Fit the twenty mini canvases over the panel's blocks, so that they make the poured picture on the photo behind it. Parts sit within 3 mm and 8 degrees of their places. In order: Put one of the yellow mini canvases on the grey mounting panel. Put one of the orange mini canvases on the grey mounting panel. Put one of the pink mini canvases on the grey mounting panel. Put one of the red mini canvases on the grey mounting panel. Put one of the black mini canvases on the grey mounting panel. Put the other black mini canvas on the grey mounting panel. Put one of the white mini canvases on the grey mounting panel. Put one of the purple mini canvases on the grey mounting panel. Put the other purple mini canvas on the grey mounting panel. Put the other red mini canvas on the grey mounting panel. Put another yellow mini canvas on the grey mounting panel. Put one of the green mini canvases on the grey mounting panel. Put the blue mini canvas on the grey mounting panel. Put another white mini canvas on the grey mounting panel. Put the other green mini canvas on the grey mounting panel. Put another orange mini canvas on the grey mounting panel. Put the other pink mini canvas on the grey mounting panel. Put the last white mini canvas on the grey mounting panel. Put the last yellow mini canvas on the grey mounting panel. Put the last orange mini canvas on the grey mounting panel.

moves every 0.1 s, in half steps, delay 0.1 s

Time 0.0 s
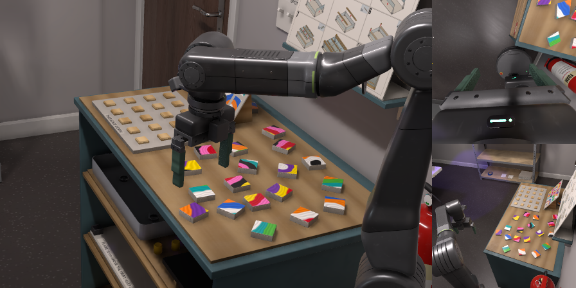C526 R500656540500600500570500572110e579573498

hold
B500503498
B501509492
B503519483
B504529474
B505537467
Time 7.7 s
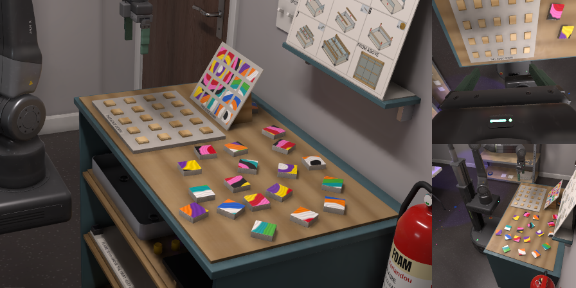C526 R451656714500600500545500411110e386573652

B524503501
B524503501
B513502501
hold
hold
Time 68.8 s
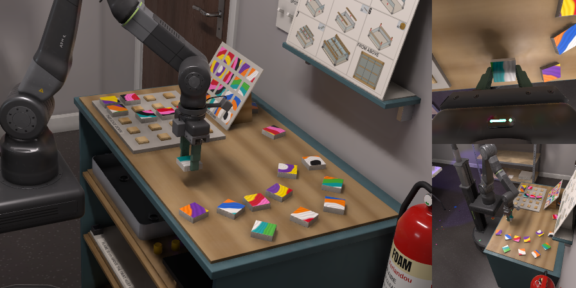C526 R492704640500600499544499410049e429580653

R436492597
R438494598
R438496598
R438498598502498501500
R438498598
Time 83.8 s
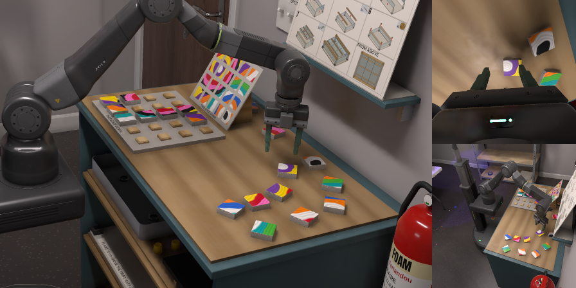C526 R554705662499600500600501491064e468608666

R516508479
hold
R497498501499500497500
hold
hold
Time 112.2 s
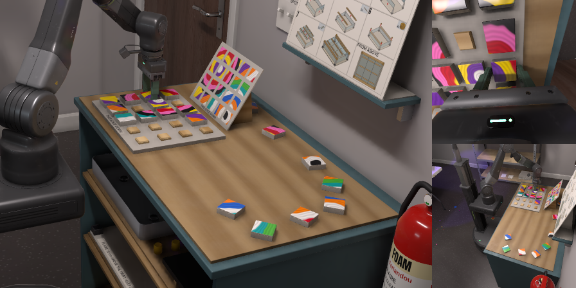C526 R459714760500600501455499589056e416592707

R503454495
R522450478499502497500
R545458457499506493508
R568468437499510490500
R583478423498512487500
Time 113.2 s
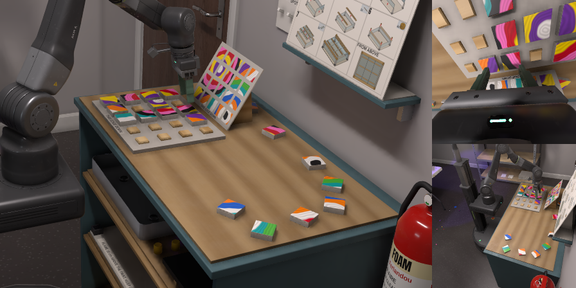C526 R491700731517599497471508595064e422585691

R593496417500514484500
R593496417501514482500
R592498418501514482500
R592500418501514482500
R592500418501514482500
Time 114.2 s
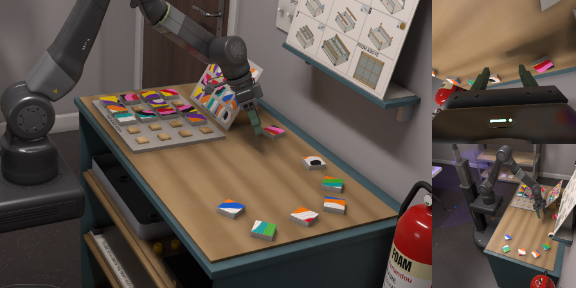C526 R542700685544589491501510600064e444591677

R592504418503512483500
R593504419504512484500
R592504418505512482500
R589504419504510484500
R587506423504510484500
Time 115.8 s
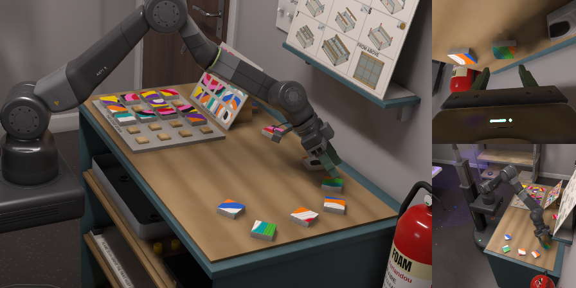C526 R588705643563577486521500598064e473612660

R495498504
hold
hold
hold
R499522502500506500500
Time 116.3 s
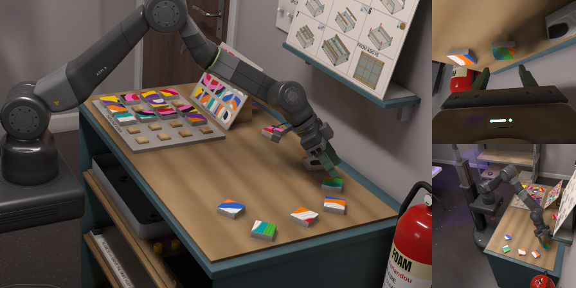C526 R588705644563577486521500598064e473612660

R500546504500510500500
R500548504500508500500
R499532502501504498476
R497516501
R497506501
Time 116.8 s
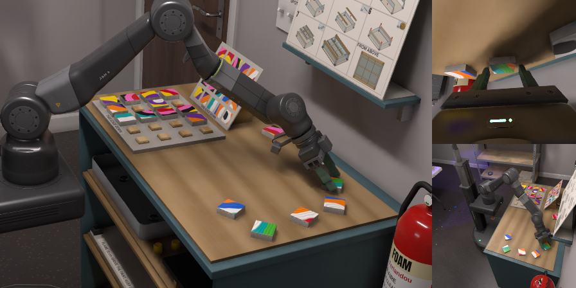C526 R588715644562577483527500596064e477617661

R497500501
hold
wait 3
R497476501
R494454503
R475446516500504500500
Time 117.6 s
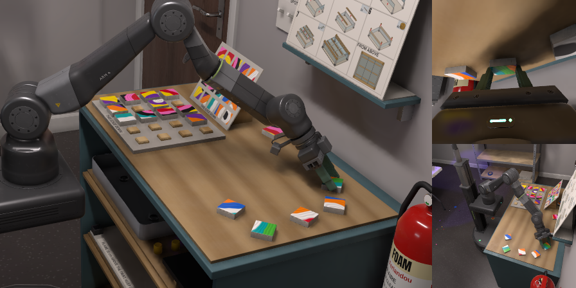C526 R588714644562577483527500596049e476617661

R451452530501508503500
R431462546503514504500
R414476555502520505500
R406484562500522504500
R403488562503522504500
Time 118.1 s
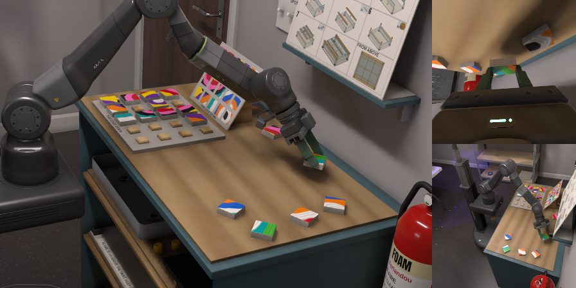C526 R574703654558578478537499593049e465604666

R400490563503524504500
R398494562501524503500
R398496564501524503500
R399496565501526503500
R399498565499526502500
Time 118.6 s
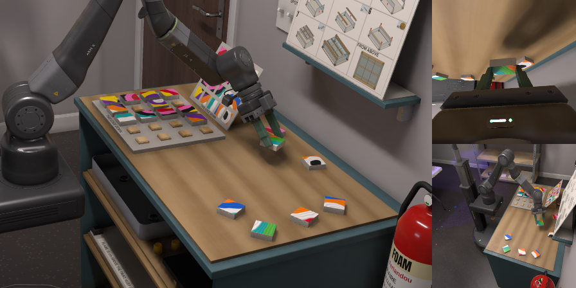C526 R544701673549580465558499581049e447593678

R398500564499524502500
R398500564499524502500
R397502566500524500500
R398502567498524499500
R397504566497524501500
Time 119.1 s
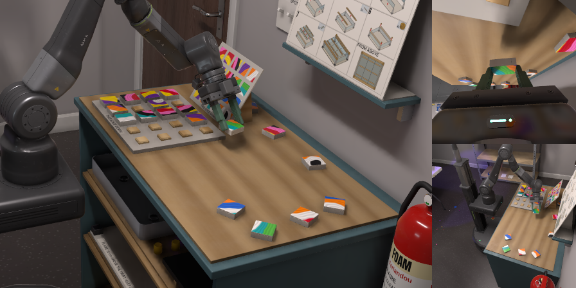C526 R519701690541579455574500568049e437590687

R397508566497524501500
R400508563498522499500
R410510557498520499500
R421512550498516499500
R438514541498510499500
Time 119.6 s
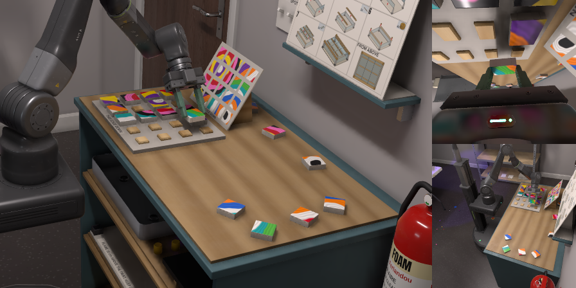C526 R492702707533577446586500551049e426590699

R454512529500506500500
R473508515
R491502504499502502500
hold
hold
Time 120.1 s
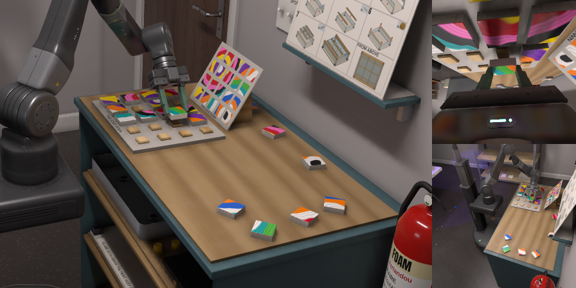C526 R482705714530576443589500546049e422592704

hold
hold
R500498496
hold
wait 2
R500514496
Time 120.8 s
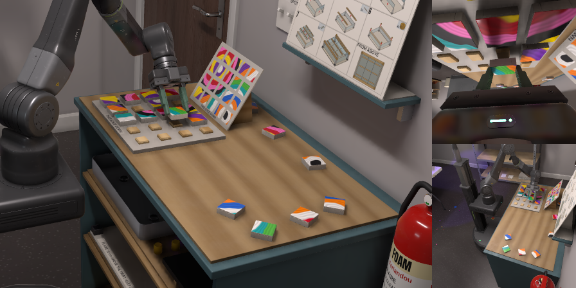C526 R482705714529576443589500546049e422592704

R502526497503498499500
R501528498
R498522499
R499516497
R499510497500500500510
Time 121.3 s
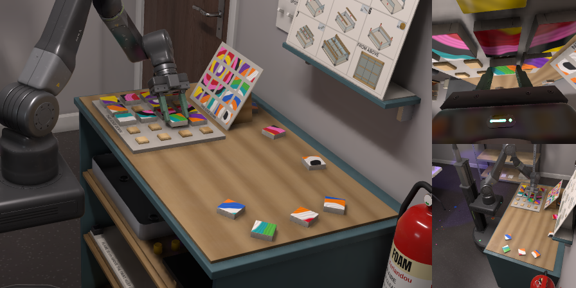C526 R482711714530577444589500546049e424594707

R499508497500500500507
hold
hold
hold
hold
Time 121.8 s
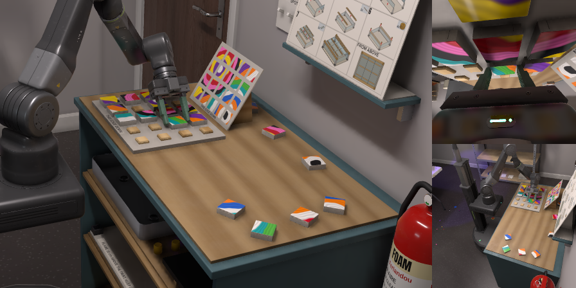C526 R482712714530577444589500547056e425595708

hold
R499474497
R499452493
R509448468505506498500
R520456440514512496508
R530470414521520496500
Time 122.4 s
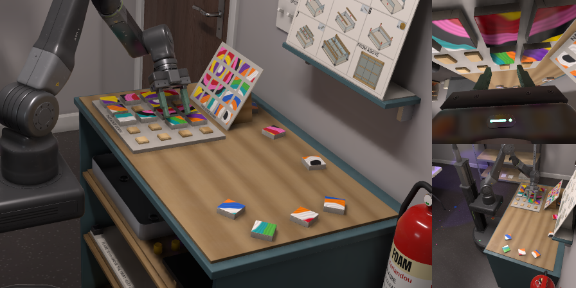C526 R483705711529578444589499545056e423591702

R537482397525524493500
R538490391526526494500
R537494390528528495500
R538496391528530495500
R538498391525530496500
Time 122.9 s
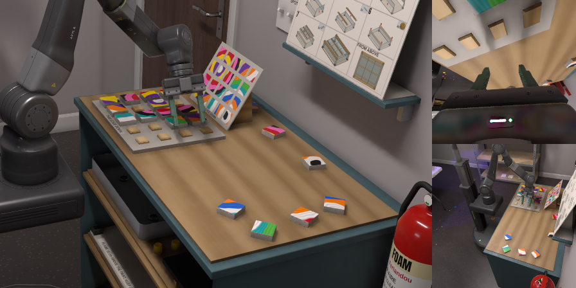C526 R493700684522588458597486522064e424582680

R538502391523532499500
R538502391525532500500
R539504389523530499500
R538504391522532501500
R540506392521532503500
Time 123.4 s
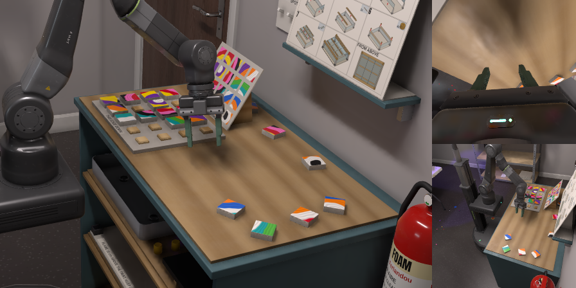C526 R505701650512597477598484485064e431582661

R540508392520532505500
R538508391519530506500
R536510394518528505500
R533512404515526506500
R529512415513522505500
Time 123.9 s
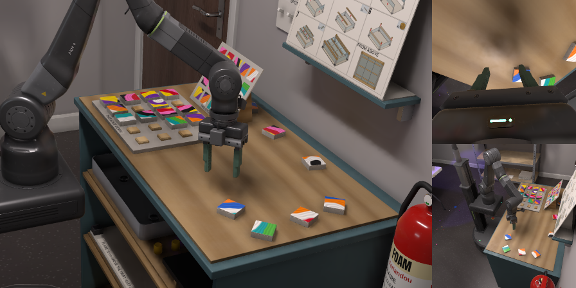C526 R515703623504600493590493457064e443587649

R522514432507514504500
R514514451503508502500
R508506474502504501500
R502500492500502500500
hold
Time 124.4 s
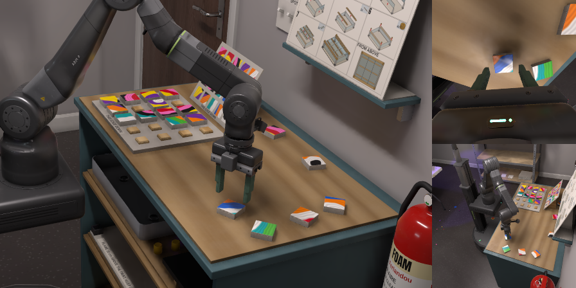C526 R520707606500600501584501446064e452594638

hold
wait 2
R496498503
R497496505
hold
hold
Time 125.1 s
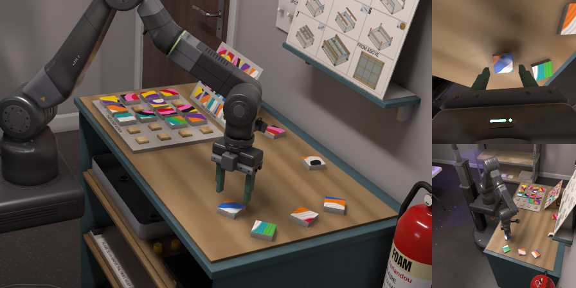C526 R520706607500600500584500446064e452594639

hold
R496524500
R495546502
R496546503
R497534501500500500476
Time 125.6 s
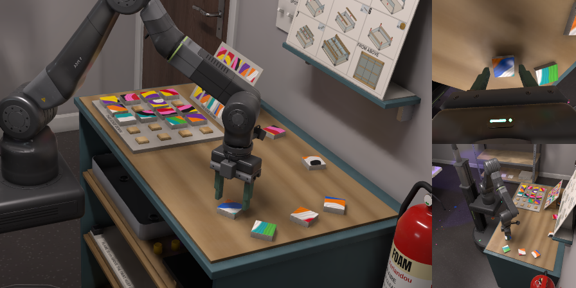C526 R520713607500600500584500446064e454596638

R497520501
hold
R497500501
hold
hold
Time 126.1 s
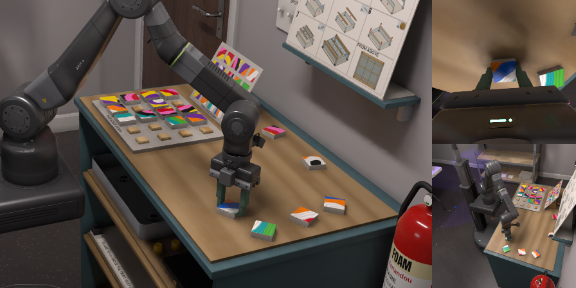C526 R520717607500600500584500446049e457598638

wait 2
R497476501
R495454504498498499500
R486446522498486499500
R475452545500470500500
R464464565500456500500
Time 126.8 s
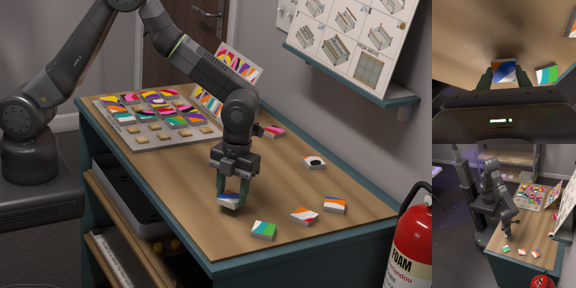C526 R519710609500600500587500450049e452594640

R458476575500444500500
R455484580502436501500
R454488582502434501500
R456490583500436500500
R454492582500436500500
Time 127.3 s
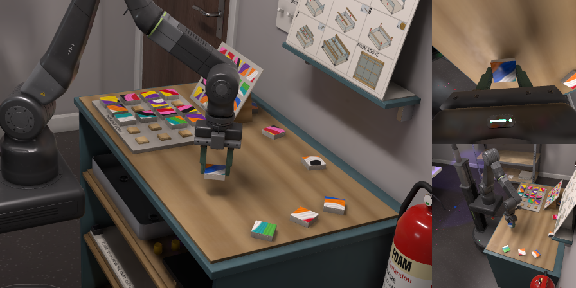C526 R508703629500600500600500501049e440585650

R454494582502434501500
R455496580502434501500
R455496580500434500500
R454496582501434498500
R454498582503436499500
